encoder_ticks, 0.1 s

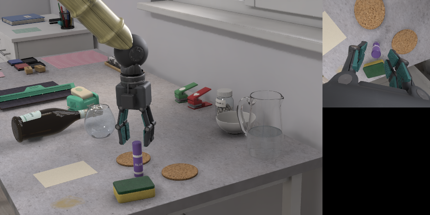R joints 163 18 -46 114 2 -41 -50, 463 -666 114, 0 0 -100, 0 -100 0, 55. Torso joints 441. Camera -766 -1145 629, 90 30 -31, 30 -95 -5
3898,2252,1523,3349,2065,1584,1480,55,441

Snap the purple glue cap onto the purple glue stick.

3892,2209,1498,3339,2123,1542,1429,55,441
